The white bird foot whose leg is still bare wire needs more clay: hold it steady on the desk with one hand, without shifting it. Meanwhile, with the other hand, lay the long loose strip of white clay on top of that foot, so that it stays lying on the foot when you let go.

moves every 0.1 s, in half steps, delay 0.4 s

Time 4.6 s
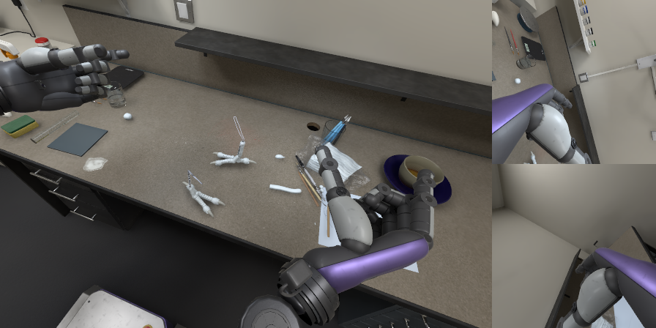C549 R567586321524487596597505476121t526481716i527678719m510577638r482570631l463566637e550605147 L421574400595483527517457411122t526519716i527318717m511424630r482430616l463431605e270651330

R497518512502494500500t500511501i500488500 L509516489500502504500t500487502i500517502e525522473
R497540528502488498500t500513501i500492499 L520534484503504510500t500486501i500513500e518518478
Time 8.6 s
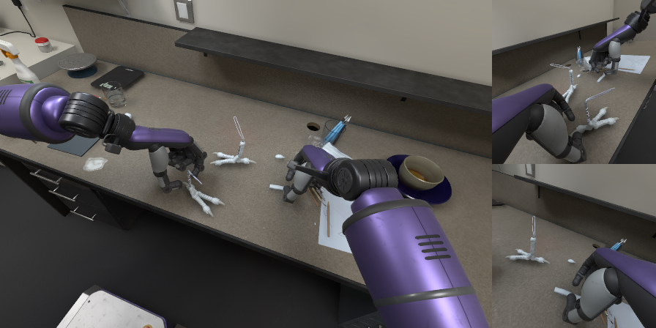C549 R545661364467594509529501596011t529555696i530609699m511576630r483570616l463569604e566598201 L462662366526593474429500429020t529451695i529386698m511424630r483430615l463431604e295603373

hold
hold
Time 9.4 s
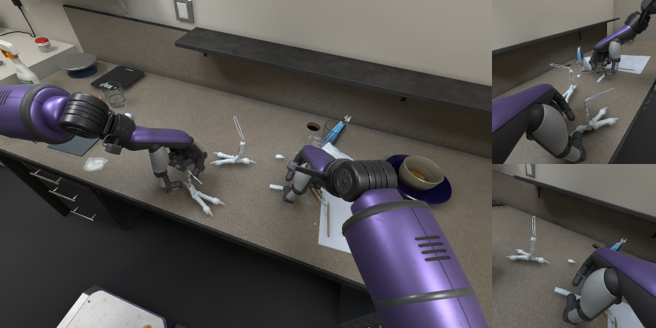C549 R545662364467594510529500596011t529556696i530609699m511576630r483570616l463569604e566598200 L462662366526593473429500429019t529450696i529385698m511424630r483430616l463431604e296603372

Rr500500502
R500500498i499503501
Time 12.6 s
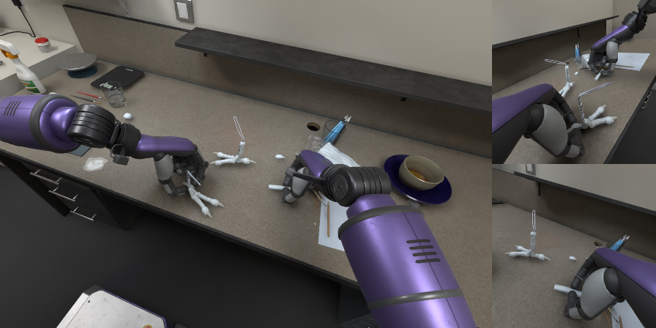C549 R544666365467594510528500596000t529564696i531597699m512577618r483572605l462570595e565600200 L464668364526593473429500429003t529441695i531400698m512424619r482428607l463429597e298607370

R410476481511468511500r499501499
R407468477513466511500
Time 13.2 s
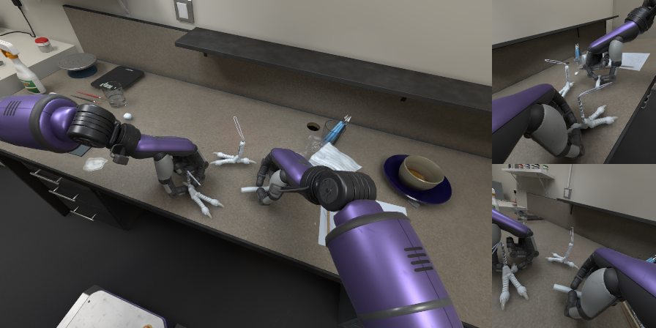C549 R519660360460591509499490600000t530565696i532596698m512577615r483573602l462571593e564602198 L464668364526593473429500429003t529441695i531400698m512424619r482428607l463429597e298607370

R413500475511472511500e473548531
R438508482507480509500e475542533
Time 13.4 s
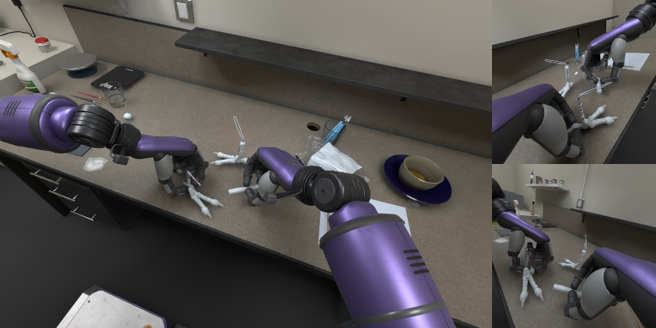C549 R506656356455589508483483597000t530565696i532596698m512577615r482573602l462571593e563604197 L464668364526593473429500429003t529441695i531400698m512424619r482428607l463429597e298607370

R463510492505486508500e477538533
R485506495
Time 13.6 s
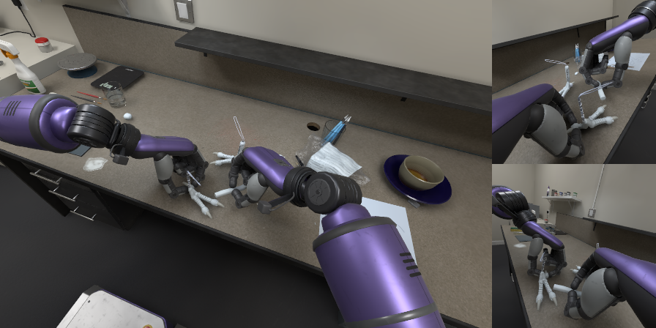C549 R495653352452587507472477593000t530565696i532596698m512578614r482573602l462571593e561608197 L464668364526593473429500429003t529441695i531400698m512424619r482428607l463429597e298607370

hold
hold
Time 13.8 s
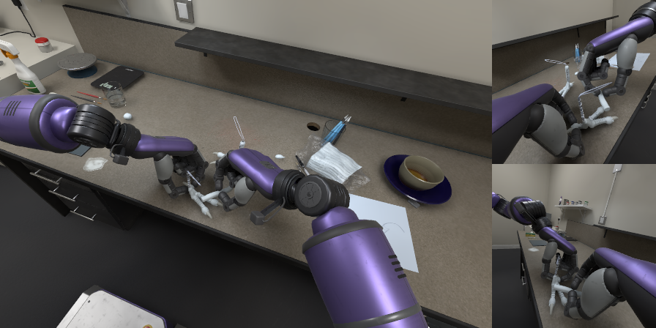C549 R488653350450586506465473590000t530565696i532596698m512578614r482573602l462571593e560609197 L464668364526593473429500429003t529441695i531400698m512424619r482428607l463429597e298607370

hold
R492506499500502502500
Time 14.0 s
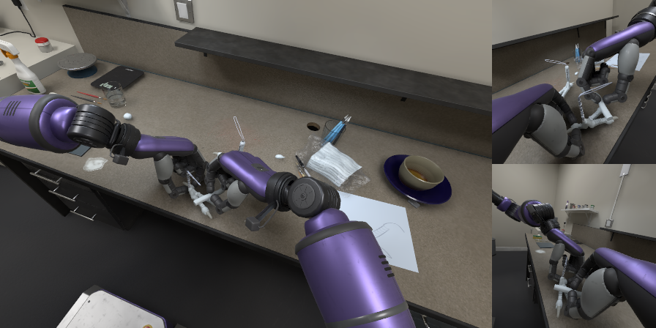C549 R483655349448585506461470587000t530565696i532596698m512578614r482573602l462571593e559612198 L464668364526593473429500429003t529441695i531400698m512424619r482428607l463429597e298607370

R484514498500504500500
R479520496500504500500
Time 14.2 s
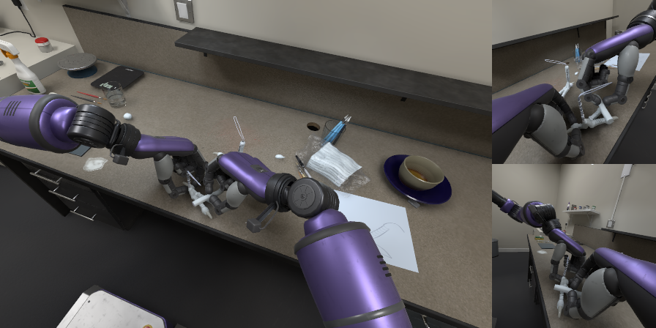C549 R482655349447585505461470587000t530565696i532596698m512578614r482573602l462571593e558613198 L464668364526593473429500429003t529441695i531400698m512424619r482428607l463429597e297607370

R484518498
R490518497500502500500
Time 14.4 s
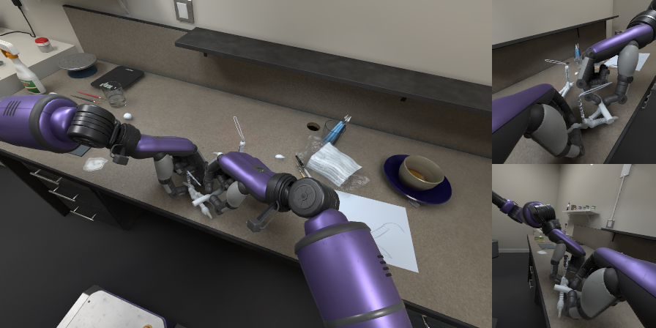C549 R482655349447584505461470587000t530565696i532596698m512578614r482573602l462571593e558613198 L464668364526593473429500429003t529441695i531400698m512424619r482428607l463429597e298607370

R492514499
R494508499
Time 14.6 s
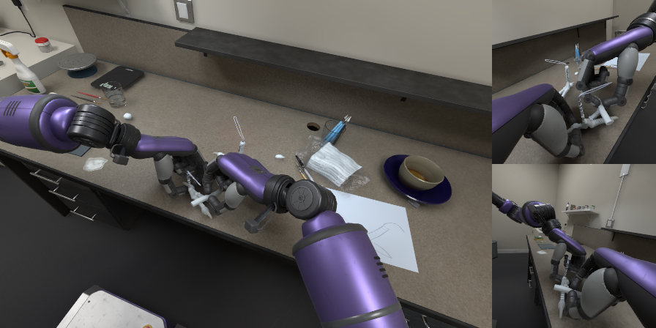C549 R481657349446584505462470588000t530565696i532596698m512578614r482573602l462571593e558614198 L464668364526593473429500429003t529441695i531400698m512424619r482428607l463429597e298607370

R496504498
L500500498
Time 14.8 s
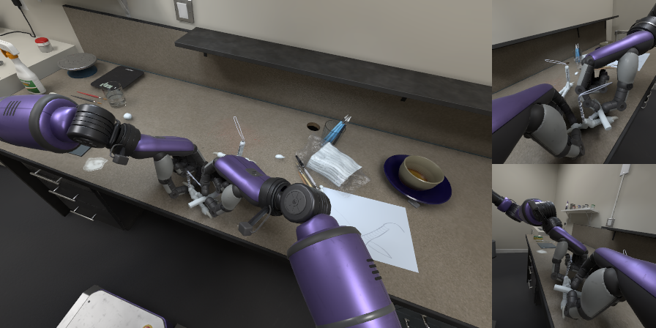C549 R479659349446584506463470588000t530565696i532596698m512578614r482573602l462571593e557615198 L464668364526593473429500429003t529441695i531400698m512424619r482428607l463429597e298607370

hold
hold
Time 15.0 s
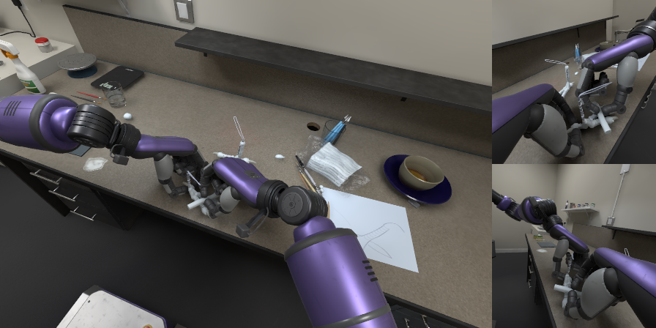C549 R478661349446584506463470588000t530565696i532596698m512578614r482573602l462571593e556616198 L464668364526593473429500429003t529441695i531400698m512424619r482428607l463429597e298607370

Rt500503499i500498498m499499501r500500501
Rt500498500i500504499m499498506r500498504l502498504
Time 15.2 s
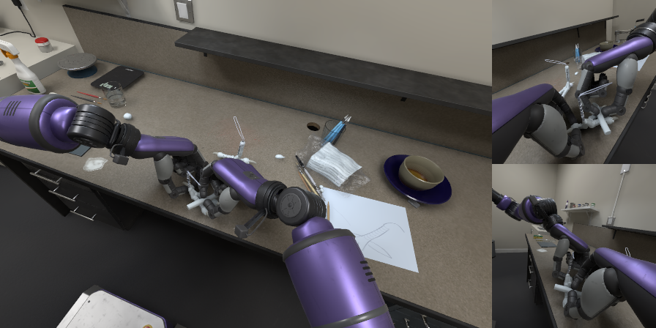C549 R478661349446584506463470588000t530565695i532596698m512578614r482573602l462571593e556616198 L464668364526593473429500429003t529441695i531400698m512424619r482428607l463429597e298607370

Rt500493500i499510500m499500508r500499507l502496506
Rt500492500i499511500m500500508r500499505l501498510
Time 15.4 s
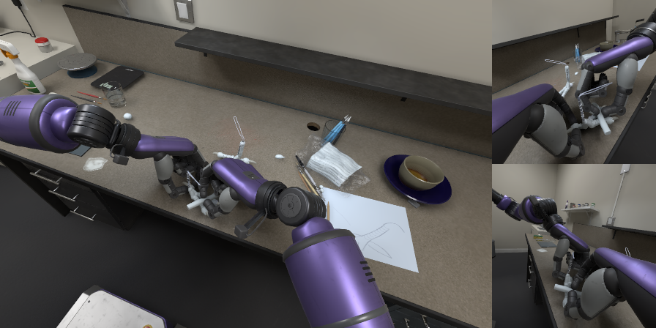C549 R478661349446584506463470588000t530565695i532596698m512578614r482573602l462571593e556616198 L464668364526593473429500429003t529441695i531400698m512424619r482428607l463429597e298607370

Rt500492500m500500504r500500503
Rt500496500m500500504r500500504l500501505
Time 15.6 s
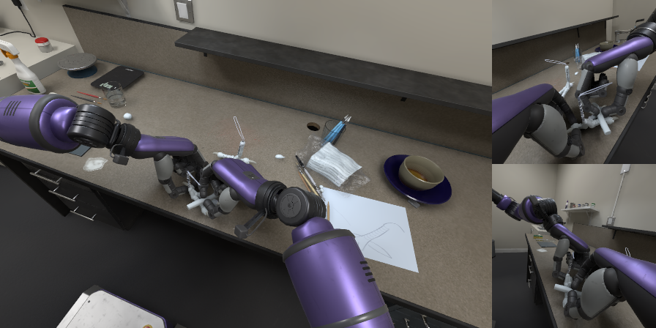C549 R478661349446584506463470588000t530565695i532596698m512578614r482573602l462571593e556616198 L464668364526593473429500429003t529441695i531400698m512424619r482428607l463429597e298607370

Rt500497500i499501500m500500504l501500502
Rr500500504
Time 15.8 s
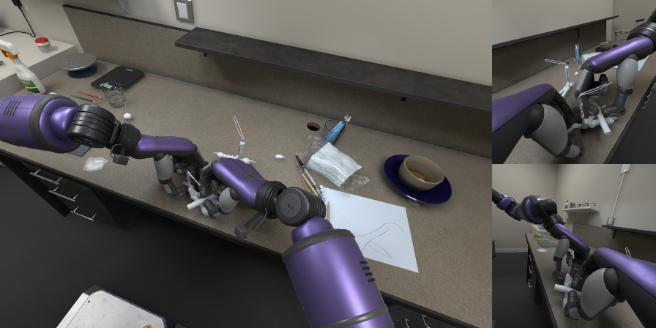C549 R478661349446584506463470588000t530563695i531600698m511576619r482572606l463569596e556616198 L464668364526593473429500429003t529441695i531400698m512424619r482428607l463429597e298607370

R504494498m500500504r500500503
R508488497t500501500r500499503
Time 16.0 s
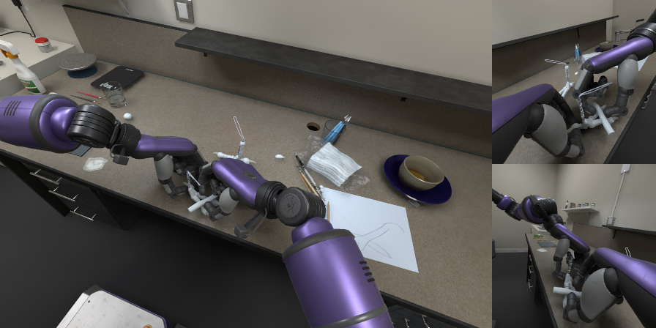C549 R478662349446584506463470588009t529557695i531607698m511577623r482572609l462568603e556616198 L464668364526593473429500429003t529441695i531400698m512424619r482428607l463429597e298607370

R516476498m500500503
R526466497500502498500t500502500
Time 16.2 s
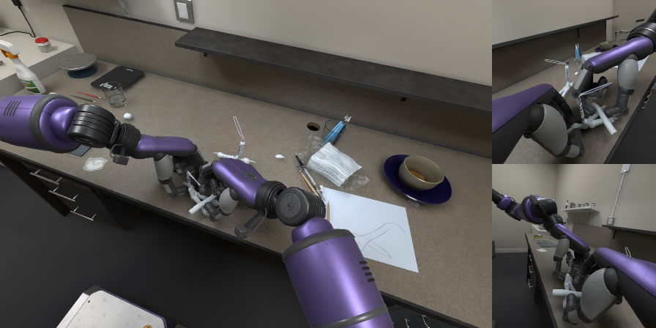C549 R478662349446584506463470588011t529555695i530608698m511577625r482572612l462569604e556616198 L464668364526593473429500429003t529441695i531400698m512424619r482428607l463429597e298607370

R542466502496508498500
R561472510492516497500
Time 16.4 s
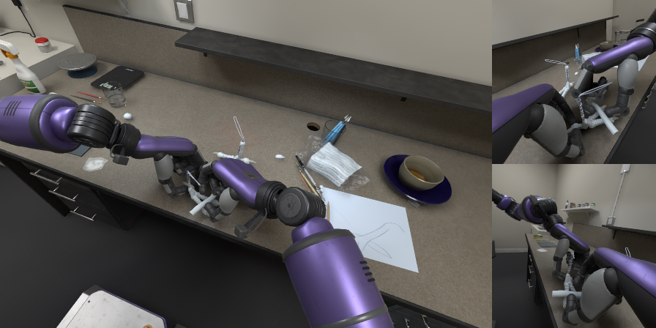C549 R478661349446584506463470588012t529554695i530608698m511576628r483572614l463568604e557615197 L464668364526593473429500429003t529441695i531400698m512424619r482428607l463429597e298607370

R574484516489522495500
R577494520487524493500
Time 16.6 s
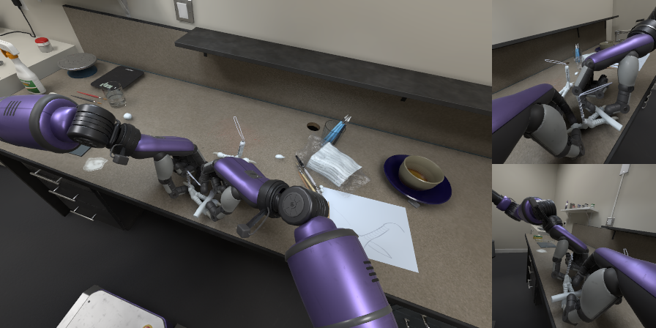C549 R480658349446584507464470588011t529555695i530608698m511576629r483571615l463568604e558613197 L464668364526593473429500429003t529441695i531400698m512424619r482428607l463429597e298607370

R562502516489520495500
R543504512495514494500
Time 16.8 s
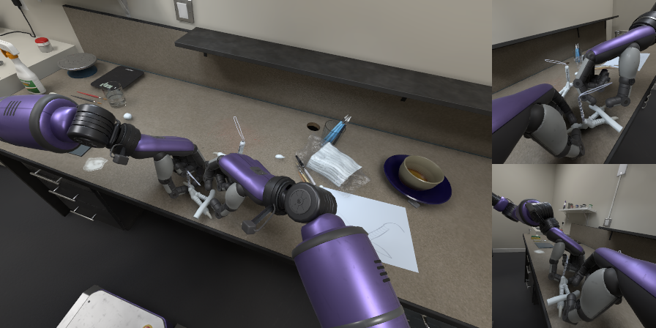C549 R484655349447585507466471589010t529556695i530608698m511576630r483571615l463568604e559612196 L464668364526593473429500429003t529441695i531400698m512424619r482428607l463429597e298607370

R523502506498508496500
hold
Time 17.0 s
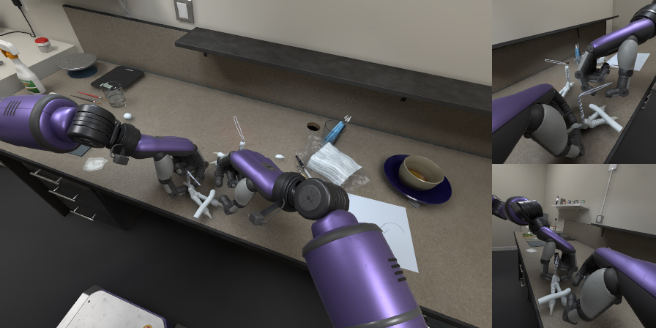C549 R492654351449586508473476593010t529556695i530608698m511576630r483571615l463568604e561608196 L464668364526593473429500429003t529441695i531400698m512424619r482428607l463429597e298607370

R500500498
hold
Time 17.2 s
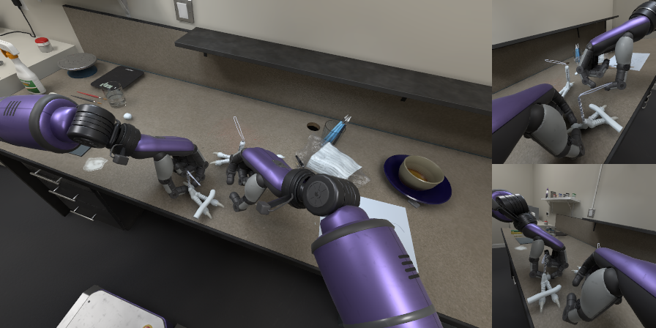C549 R500654354451587507480481596010t529556695i530608698m511576630r483571615l463568604e562605196 L464668364526593474429500429003t529441695i531400698m512424619r482428607l463429597e298607370

R500500496502500498500
Ri501500500m499500500 Lt501499500i500501500
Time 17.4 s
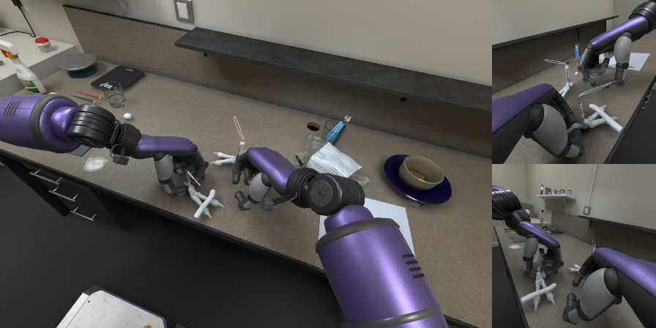C549 R503654355452587508483482597010t529556695i530608698m511576630r483571615l463568604e563604196 L464668364526593474429500429003t529441695i531400698m512424619r482428607l463429597e298607370

Lt500499500i500501500l500500501
Lt500502500i500498500l500500501
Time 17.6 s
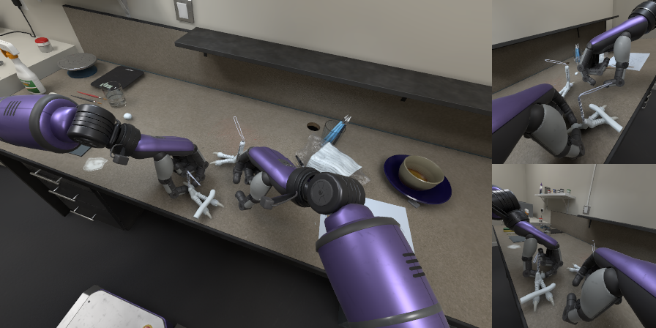C549 R503654355452588508483482597010t529556695i530608698m511576630r483571615l463568604e563604196 L464668364526593473429500429003t529441695i531400698m512424619r482428607l463429597e298607370

Lt500503500i500497500l501500500
Lt500504500i500495500l501500500
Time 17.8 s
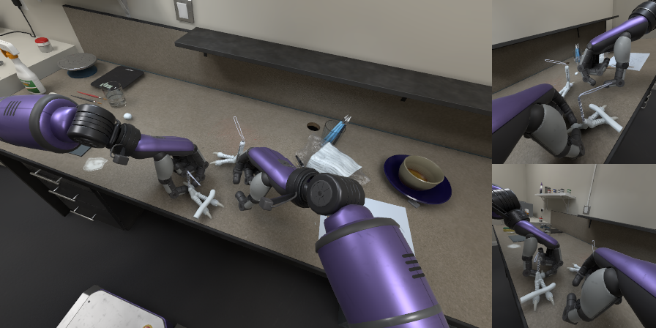C549 R503655355453588508483482597010t529556695i530608698m511576630r483571615l463568604e563604196 L464668364526593473429500429003t529441695i531400698m512424619r482428607l463429597e298607370

Ri499500500 Lt500508500i499490500m500500503r500501502l501501501
Lt500509500i498488499m500500506r500500503l500500503
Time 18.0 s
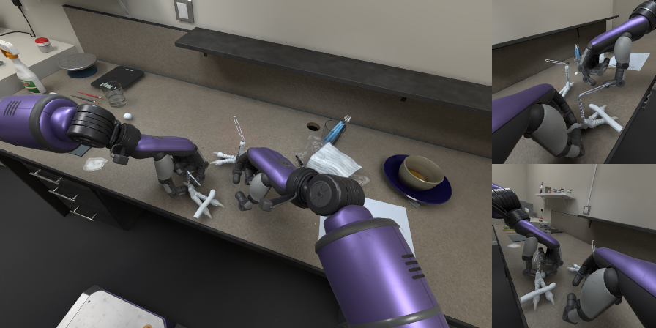C549 R503655355453588508483482597010t529556695i531608698m511576630r483571615l463568604e563604196 L464668364526593473429500429004t529442696i531400698m512424619r482428607l462429597e298607370

Lt500505500m499500508r500500503l500500503
Lm499500507r500500504l500500503
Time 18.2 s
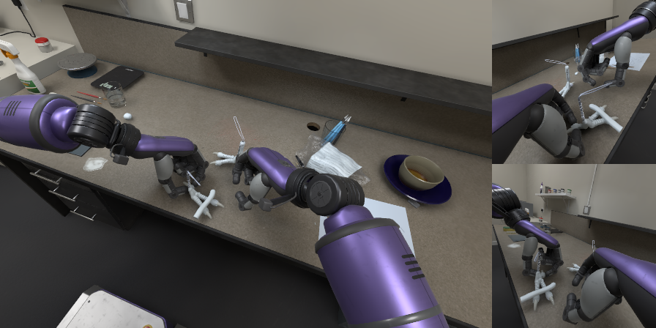C549 R503655355453588508483482597010t529556695i531608698m510576630r483571615l463568604e563604196 L464668364526593473429500429006t529443695i531398698m512424619r482428607l462429598e298607370

Lr500500504l501500502
L498494500l501501502e504492504
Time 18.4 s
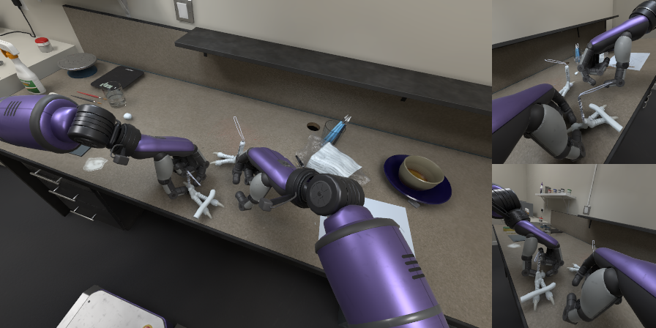C549 R503655355453588508483482597010t529556695i531608698m510576630r483571615l463568604e563604196 L464668364526593473429500429014t529448695i531392698m512424621r482429608l462430598e298607370

Ri500499500 L494486503m500500501r500501503l501501502e503488506
L490474505500502500500e497484508
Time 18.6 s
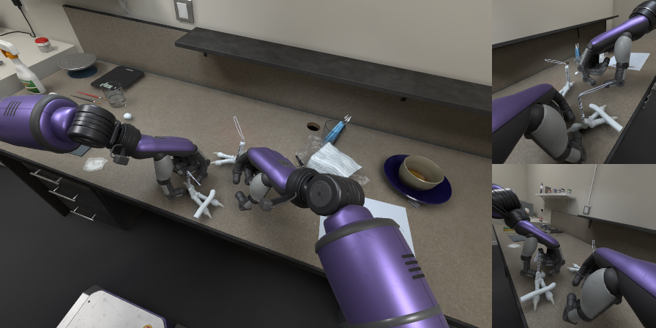C549 R503655355453588508483482597010t529556695i530608698m510576630r483571615l463568604e563604196 L464668364526593473429500429020t529452695i530386698m511424625r482428610l462430600e298607370

L489464507500506500500r500501502l501501502e493478513
Ri501500500m499500501 L483452514498504496500e485476514
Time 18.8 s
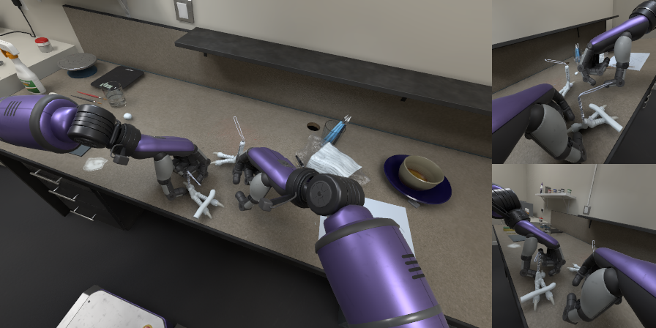C549 R503655355453588508483482597010t529556695i530608698m510576630r483571615l463568604e563604196 L464668364526593473429500429021t529451695i529385698m511424629r482428612l462430601e298607370

L476440519495494492500
L472432523495486488500
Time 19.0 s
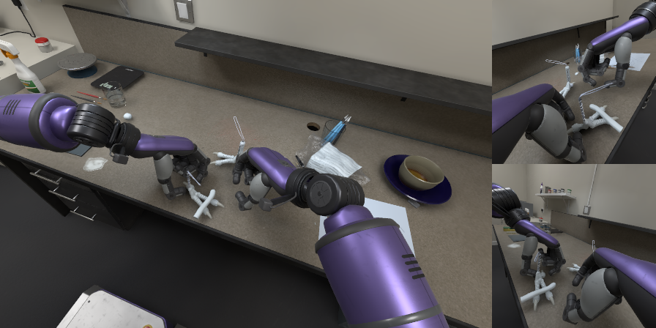C549 R503655355453588508483482597010t529556695i530608698m510576630r483571615l463568604e563604196 L464667365527593474429500429021t529451696i529385698m511424629r482429614l462431603e297606371

R498496498 L472434523493482489500
L478448518493484491500
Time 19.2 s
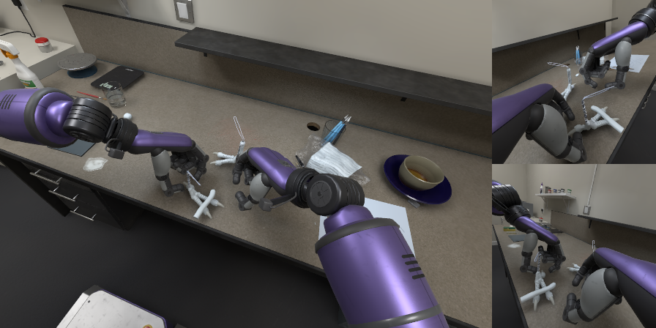C549 R503655355453588508483482597009t529556695i531608698m510576629r483571615l463568604e563604196 L463663366526593473428501431021t529451696i529385698m511424629r482429615l462431604e296603372

L485466512495488494500
L490482505498494498500
